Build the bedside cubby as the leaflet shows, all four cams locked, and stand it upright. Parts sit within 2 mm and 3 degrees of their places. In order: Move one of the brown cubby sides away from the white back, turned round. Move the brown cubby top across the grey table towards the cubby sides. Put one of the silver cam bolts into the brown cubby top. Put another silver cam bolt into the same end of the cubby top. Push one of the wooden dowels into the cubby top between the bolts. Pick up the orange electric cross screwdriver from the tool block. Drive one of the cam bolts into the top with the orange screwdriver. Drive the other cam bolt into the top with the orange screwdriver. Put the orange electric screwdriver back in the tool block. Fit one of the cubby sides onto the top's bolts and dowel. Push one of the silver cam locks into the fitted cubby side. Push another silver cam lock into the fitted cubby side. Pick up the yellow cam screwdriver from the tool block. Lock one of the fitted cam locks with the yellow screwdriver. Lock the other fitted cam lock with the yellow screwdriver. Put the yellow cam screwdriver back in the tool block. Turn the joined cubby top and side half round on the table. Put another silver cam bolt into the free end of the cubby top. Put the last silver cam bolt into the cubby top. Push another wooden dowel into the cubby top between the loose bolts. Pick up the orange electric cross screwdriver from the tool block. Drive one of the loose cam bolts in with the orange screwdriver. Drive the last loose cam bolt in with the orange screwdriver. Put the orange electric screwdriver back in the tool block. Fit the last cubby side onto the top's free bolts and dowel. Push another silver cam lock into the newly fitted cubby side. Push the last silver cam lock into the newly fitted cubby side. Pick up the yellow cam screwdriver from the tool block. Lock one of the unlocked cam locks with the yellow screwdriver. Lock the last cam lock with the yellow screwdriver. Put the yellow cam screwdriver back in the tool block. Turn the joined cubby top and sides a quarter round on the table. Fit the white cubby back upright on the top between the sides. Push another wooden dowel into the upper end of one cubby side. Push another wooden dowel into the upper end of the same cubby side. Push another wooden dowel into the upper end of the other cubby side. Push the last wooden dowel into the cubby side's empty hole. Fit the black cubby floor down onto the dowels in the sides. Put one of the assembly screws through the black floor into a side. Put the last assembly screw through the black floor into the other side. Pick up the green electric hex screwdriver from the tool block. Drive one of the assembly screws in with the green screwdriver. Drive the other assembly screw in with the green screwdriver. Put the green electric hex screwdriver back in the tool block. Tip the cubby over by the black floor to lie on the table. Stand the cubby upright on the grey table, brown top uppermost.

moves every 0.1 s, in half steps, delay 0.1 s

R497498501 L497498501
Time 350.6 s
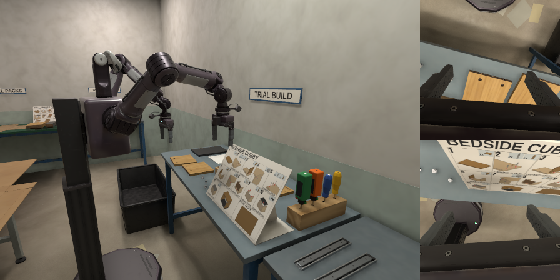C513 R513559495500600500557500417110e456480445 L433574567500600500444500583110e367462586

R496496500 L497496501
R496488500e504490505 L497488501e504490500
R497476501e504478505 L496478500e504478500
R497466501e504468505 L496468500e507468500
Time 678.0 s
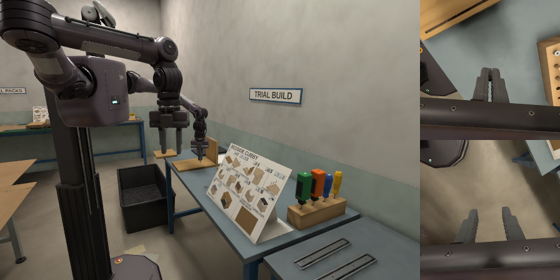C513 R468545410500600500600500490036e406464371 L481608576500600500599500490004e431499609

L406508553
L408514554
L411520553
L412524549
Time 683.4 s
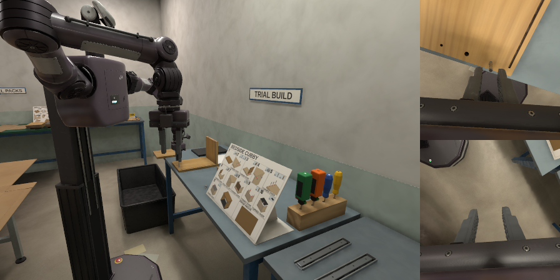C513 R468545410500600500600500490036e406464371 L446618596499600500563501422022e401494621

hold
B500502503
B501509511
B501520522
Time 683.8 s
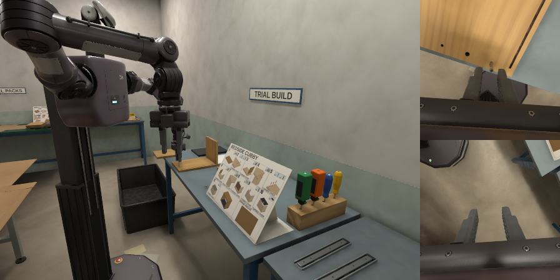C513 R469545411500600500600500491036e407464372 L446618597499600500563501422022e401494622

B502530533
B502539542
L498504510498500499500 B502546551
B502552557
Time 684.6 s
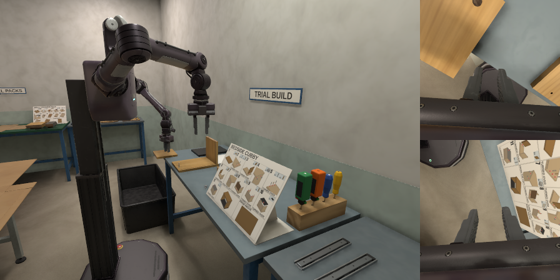C513 R490545485500600500598500520036e440464424 L413618655499600500583500444022e366494663

B501549555
B501543549
B502536540
B502527530
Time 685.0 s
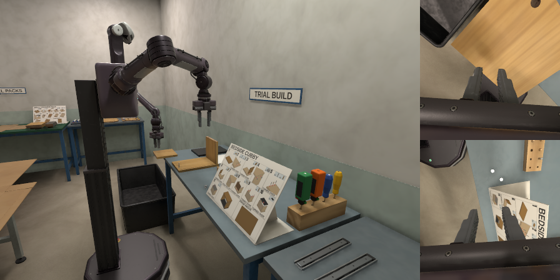C513 R491545527500600500593500536036e453464459 L388618682500600499591500459022e339494682

B501517519
B500507509
hold
hold
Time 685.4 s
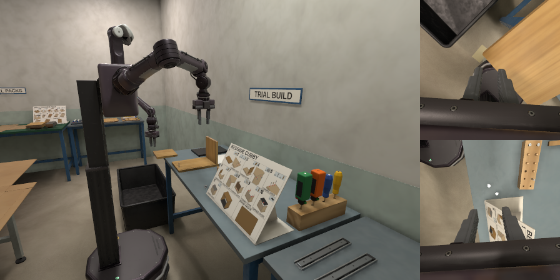C513 R491545539500600500591500541036e456464473 L380618689500600499593500463022e328494688

hold
hold
hold
hold
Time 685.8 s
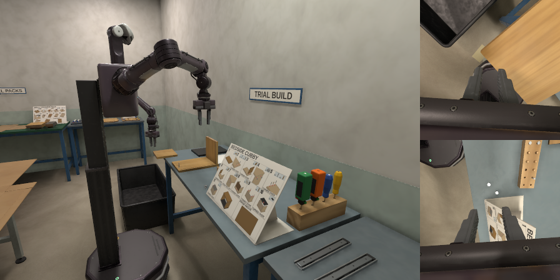C513 R491545538500600500591500541036e457464474 L380618688500600500593500463022e328494688

hold
hold
hold
R503520497500500500486 L512480492500494500500
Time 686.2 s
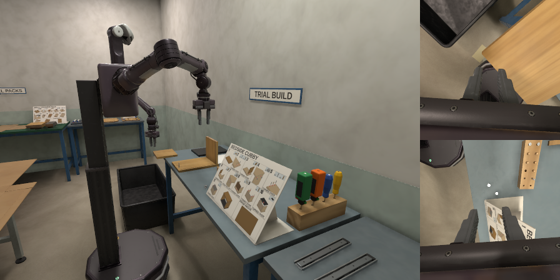C513 R491545538500600500591500541036e457464474 L380618689500600500593500463022e328494688

R510540499 L525460489500488500500
R535552504 L542440485500482500500
R563552507 L554426480500476500500
R580538508 L557420478500474500500
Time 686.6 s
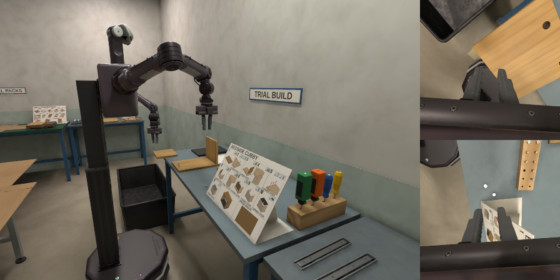C513 R497554539500600500591500541022e459466476 L387608686500600500596500474022e328493688

R590524510e532500562 L557418478500474500500
R593516513e531500571 L557418478501474502500
R591518512e531510576 L556418479501476502500
R587528513 L556418476500476500500
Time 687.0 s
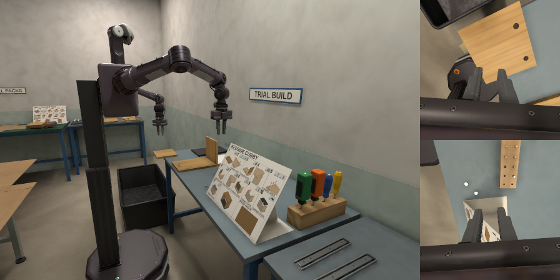C513 R517560542499600500591501541022e466467489 L400590682500600500600500493022e331492689

R581536515 L554422478500474500500
R561542514 L547432481500478500500
R540546510e517550554 L538444483500482500500e546480508
R529546510 L534450484498484501500e545464507
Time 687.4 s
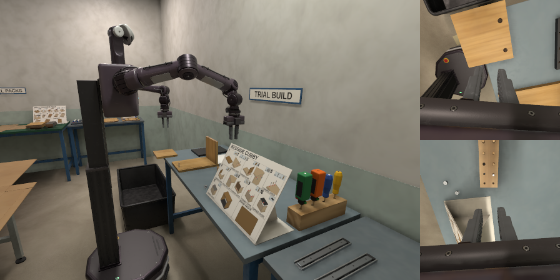C513 R533568545499600500591501541022e472473506 L412574678500600500599500511022e340492691

R519560510e510558546 L538440483500482500500e554448504
R508578512e508568543 L547430481500478500500e560434499
R496592511 L554420480500476500500e564428493
R489592512 L558416479500474500500e566426486
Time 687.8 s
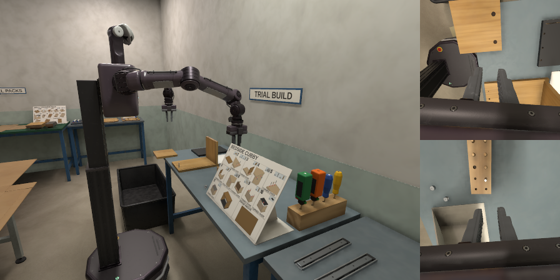C513 R537586549499600500591500541022e474489516 L423558674500600500596500528022e353477692

R482592510 L550428479500478500500e557438483
R477592509 L535444483500484500500e543448482
R477580509 L521466490500490500500e528464487
R482558507
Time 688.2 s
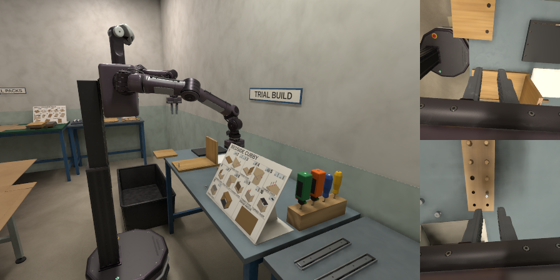C513 R534605551499600500591501541022e474498519 L432546671499600500592501540022e360467689

R488534505
L497500500
hold
hold
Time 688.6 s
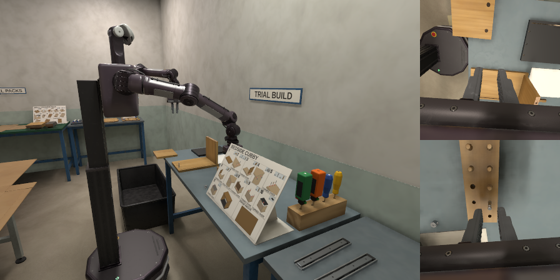C513 R532611552500600500591500541022e472504522 L432546671499600500591501541022e362466688

R496498495
hold
hold
R495496497
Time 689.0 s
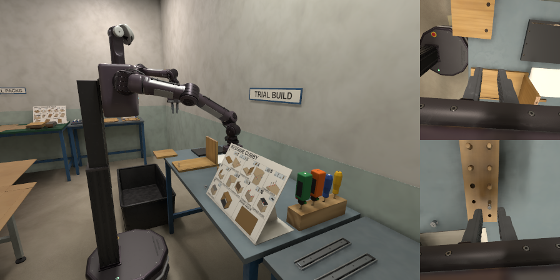C513 R532611552500600500591500541022e472504522 L432546671499600500591501541022e362466688

R493496495
hold
hold
R496500498
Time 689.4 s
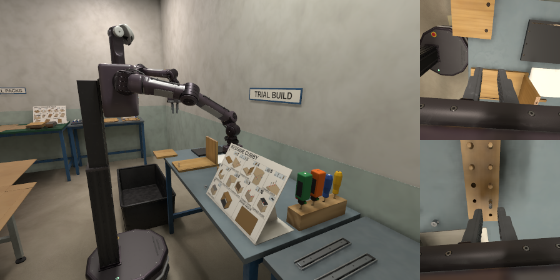C513 R532611552500600500591500541022e473504521 L432546671499600500591501541022e362466688

R496510501
R496522501
R496524501
R496520498
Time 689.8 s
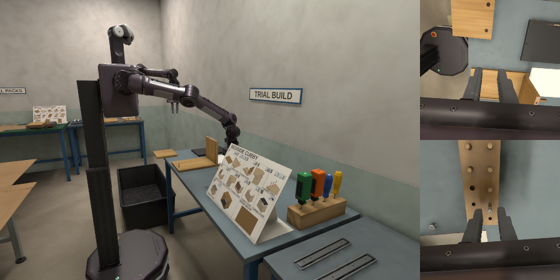C513 R532615552500600500591500541022e471508524 L432546671499600500591501541022e362466688

R496518498
R495518497
R495510497
hold
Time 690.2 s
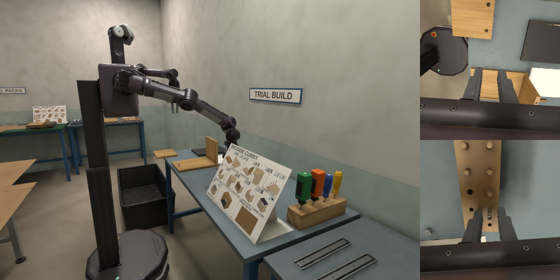C513 R532619552500600500591500541022e470511527 L432546671499600500591501541022e362466688

hold
R495496497500500500478
hold
hold
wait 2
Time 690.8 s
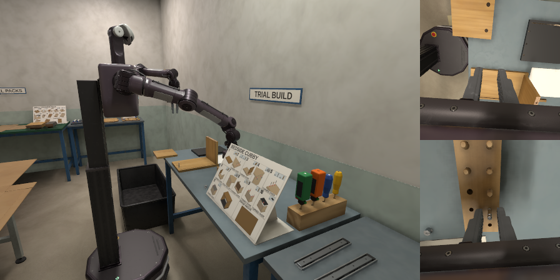C513 R532619552500600500591500541013e470511527 L432546671499600500591501541022e362466688

hold
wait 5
R493496498
hold
hold
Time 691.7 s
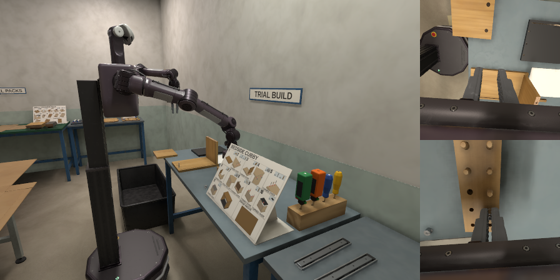C513 R532619552500600500591500541004e470511527 L432546671499600500591501541022e362466688

hold
R495484497
R493468498
R491450502
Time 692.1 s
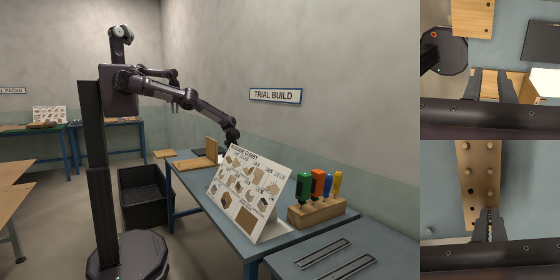C513 R532617553500600500591500541004e471510526 L432546671499600500591501541022e362466688

R485442513
R471452543
R453470571
R446478585
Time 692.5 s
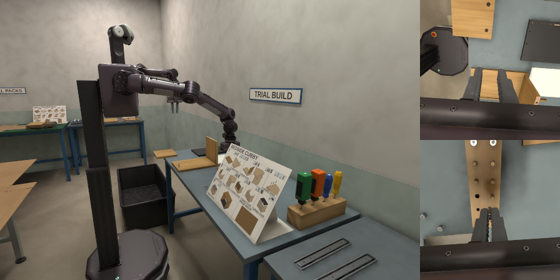C513 R528607559500600500591500541004e473501521 L432546671499600500591501541022e362466688

R446480588
R442482586e493490545
R435486578
R426490568
